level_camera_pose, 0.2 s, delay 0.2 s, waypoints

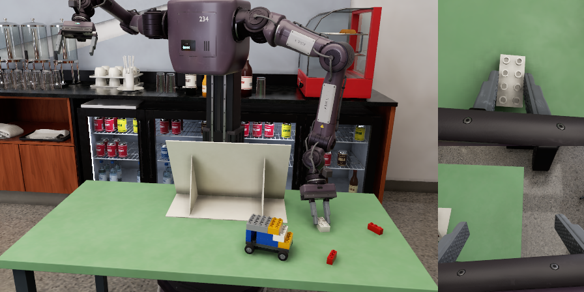R -530 87 1461, -1 75 -66, -100 -4 -2, 110. L 345 611 1151, 6 83 -55, -99 0 -11, 30. Base. Camera 633, 0 29 96, 100 -1 0
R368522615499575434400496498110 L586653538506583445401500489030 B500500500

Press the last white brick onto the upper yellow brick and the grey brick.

L586646536507583445401500489020
